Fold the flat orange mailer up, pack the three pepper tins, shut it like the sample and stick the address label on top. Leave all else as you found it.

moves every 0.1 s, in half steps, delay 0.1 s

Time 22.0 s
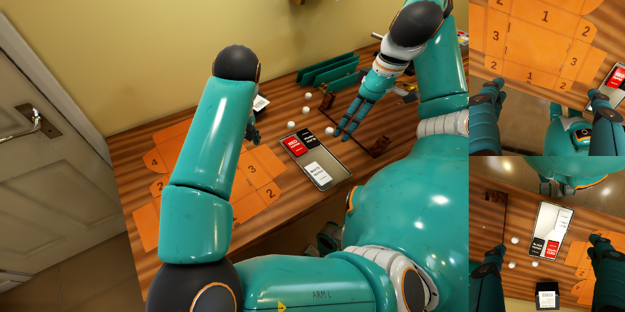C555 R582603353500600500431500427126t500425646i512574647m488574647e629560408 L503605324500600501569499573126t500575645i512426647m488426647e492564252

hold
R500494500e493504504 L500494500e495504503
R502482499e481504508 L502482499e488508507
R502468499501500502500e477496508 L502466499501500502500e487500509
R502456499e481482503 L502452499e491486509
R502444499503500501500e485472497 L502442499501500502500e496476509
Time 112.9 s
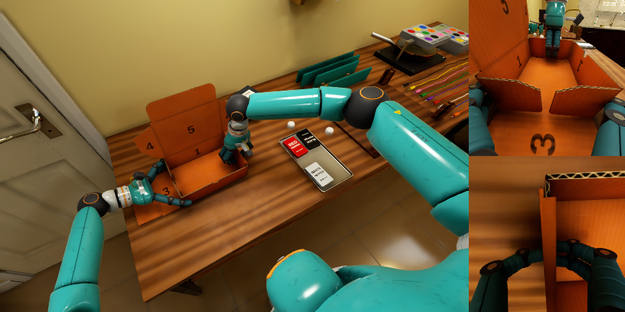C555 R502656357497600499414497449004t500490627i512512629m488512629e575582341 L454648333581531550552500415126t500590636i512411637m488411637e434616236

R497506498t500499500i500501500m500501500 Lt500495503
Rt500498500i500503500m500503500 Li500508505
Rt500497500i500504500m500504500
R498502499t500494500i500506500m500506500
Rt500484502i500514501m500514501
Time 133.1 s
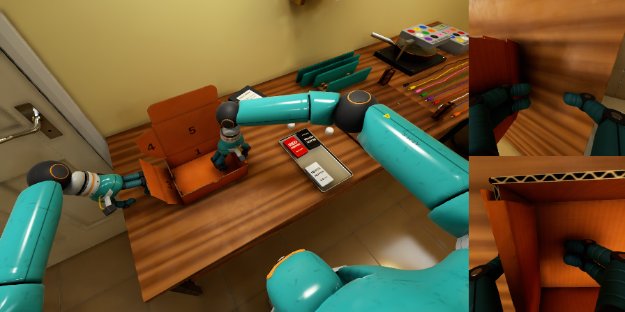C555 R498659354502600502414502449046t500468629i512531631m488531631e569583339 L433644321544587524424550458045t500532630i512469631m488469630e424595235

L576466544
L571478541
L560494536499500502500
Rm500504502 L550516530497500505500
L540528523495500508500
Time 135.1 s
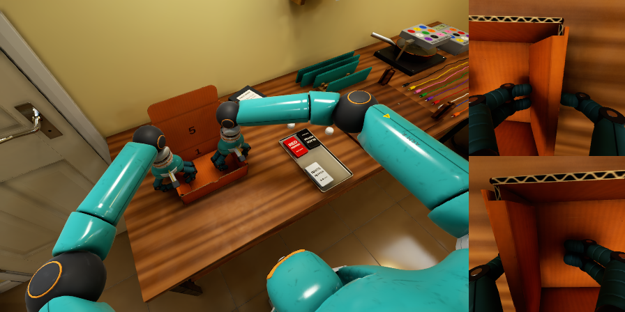C555 R498659354502600502414502450046t500468629i512531631m488531631e569583339 L453653332505600502412505452037t500525628i512472630m488470630e440591257

L492506497m500501499
L492504497t500499500i500503500
Ri500507504 L494502498t500498500m500502500
L496500500i500504499
Lt500498499i500504499m500502500
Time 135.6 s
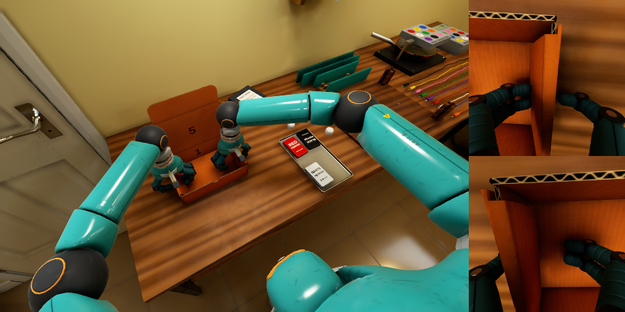C555 R498659354502600501414502450046t500468629i512531631m488531631e569583339 L452654331503600501412503452034t500523628i512472630m488472630e440590257

Lt500497499i500505499m500503499
R499502502500500500500 L499502502i500506499m500503499
Lt500497499i500506498m500504499
Rm500501501 Lt500497499i500506498m500504499
Ri500503501m500498499 Lt500497499i500505498m500504499
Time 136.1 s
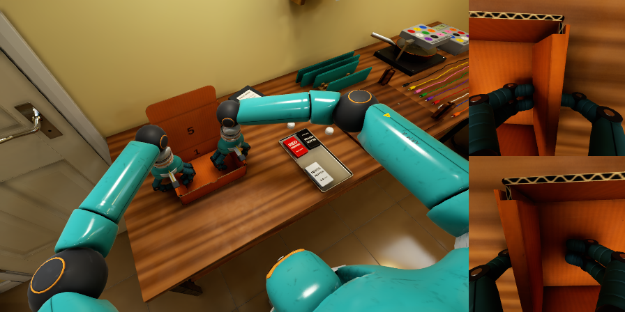C555 R498658355501600501414501449049t500468629i512535632m488534632e569583339 L452654332503600501412503452027t500520627i512476630m488476629e440590257

Lt500496499i500506498
Ri500501500m500497498 Lt500495498i500506498m500504499
Ri500500501 L500500500t500494498i500506498m500504499
Ri500499500 L501496498501500498500t500494498i500507498m500504499
Ri500498500 Lt500493497i500508498m500505499
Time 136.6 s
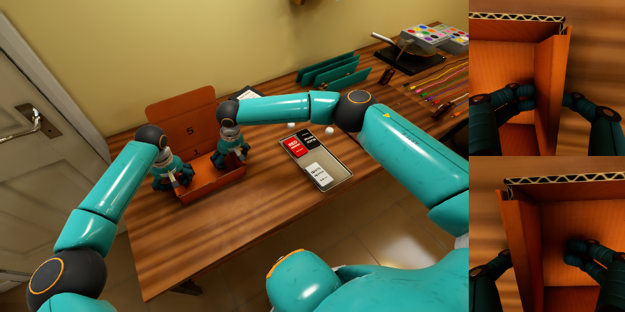C555 R498658355501600501414501449048t500468629i512535632m488531630e569583339 L452653331503600501412503452022t500518628i512478629m488479629e440590257

Ri500497500 L498502499t500493497m500505499
Ri500497500 L500504500t500492496i500509497m500506498
Ri500496500 L500502500t500491496i500510497m500507498
Lt500490495i500510496
Ri500497500 L500502500i500511496m500508497
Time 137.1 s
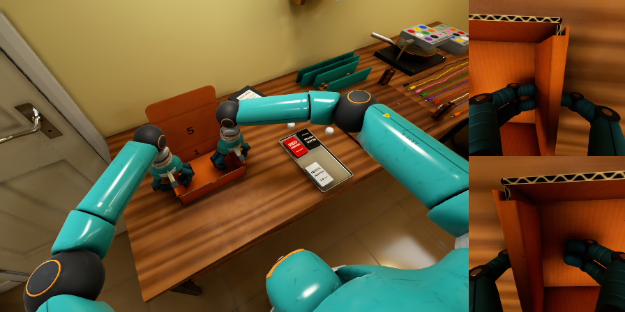C555 R498658355501600501414502450046t500468629i512532631m488531630e569583339 L452653331503600502412504452021t500517628i512479630m488480630e439590257

Lt500489494i500512495m500509496
Ri500498500 Lt500488493
Ri500498500
R500502500
Lt500487493i500513495m500510496
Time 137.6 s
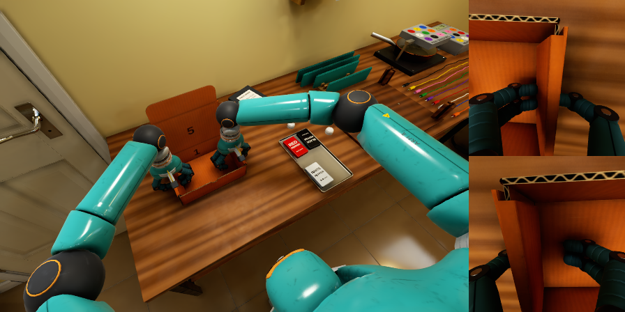C555 R498659355501600501414502450045t500468629i512530631m488531630e569583339 L452653331504600502412504452018t500516628i512481630m488481629e439590257

hold
L501502498
Ri500501500 L502502497t500487492i500512495m500509496
Ri500502500
hold
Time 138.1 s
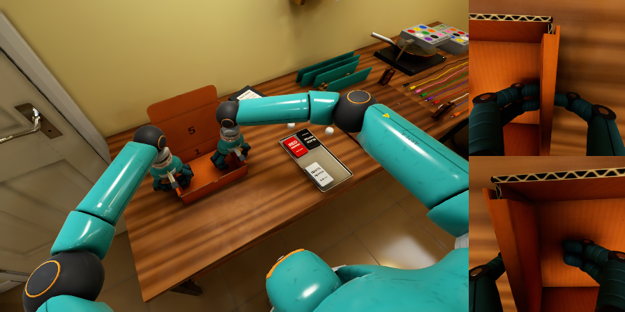C555 R498659355502600502414502450045t500468629i512529630m488531630e569583339 L452653331503600502412504452009t500511627i512485629m488485628e439590256

Ri500502500 L502500501t500488493i500511496m500508497
Ri500502500 Lm500508497
Lt500489494i500510497
Lt500489493i500511495m500508497
Ri500501501 Lt500488493
Ri500501501 L500504500
L500506500
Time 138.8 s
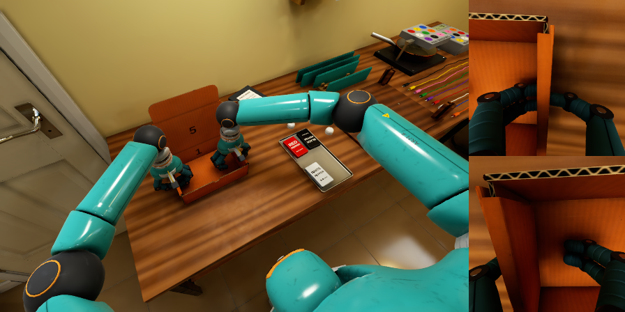C555 R498659355501600502414502450047t500467629i512531630m488531630e569583339 L452653331503600502412503452004t500509628i512488630m488488629e439590256

L503506499
L503506499
hold
Rt500502500
L500506500
hold
Lt500494496i500506497m500505498
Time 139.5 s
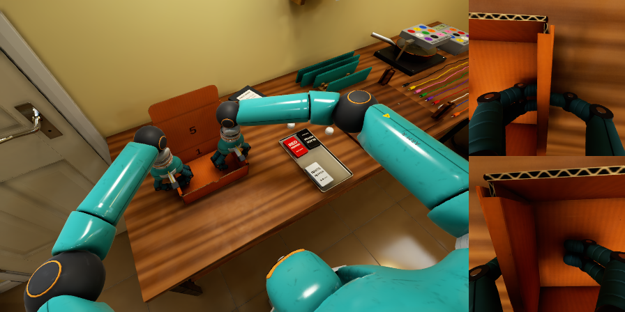C555 R498659355501600501414502450047t500467630i512531631m488531630e569583339 L452654331503600502412504452004t500509627i512488630m488488629e439591257

L500504500t500500501i500501500m500501500
Lt500502500i500499500m500499500
Rt500503500 Lt500503500i500497500m500497500
Lt500503500i500496500m500496500
Lt500510501i500491500m500491501
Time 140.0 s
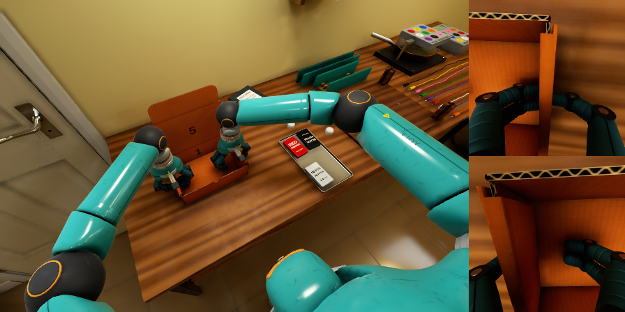C555 R498659355501600501414502450046t500468630i512532631m488531630e569583339 L452654331503600502412504452011t500513628i512485630m488485629e439591257

Ri500499500 Lt500519501i500484500m500484501
Lt500521501m500486501
Rt500500499 L500502500t500512501
Lt500504500i500496500
Ri500499500 Lt500499500
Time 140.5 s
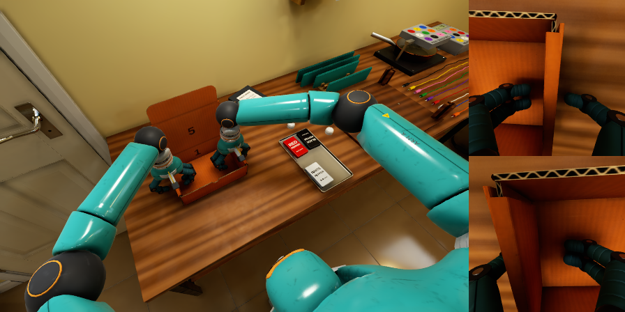C555 R498659355501600501414502450045t500469629i512532631m488531630e569583339 L452654331503600502412504452047t500533629i512470630m488470630e439591257

Rt500499500 Lt500499501
Ri500499500 Lt500499501
L500488500
L500464500501500498500
L499442502
L499430502502500497500
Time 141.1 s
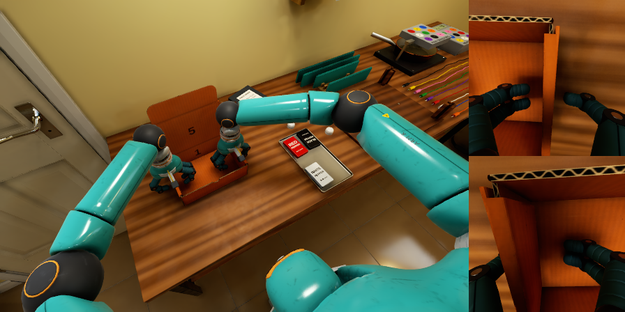C555 R498659355501600501414502450045t500468629i512531630m488531630e569583339 L452649331504600502412505452046t500532630i512469630m488469630e438588256

L507432504503500495500
L520446510503500492500
L535468520503500492500
L547486527504500490500
Ri500501500 L542498524504500493500
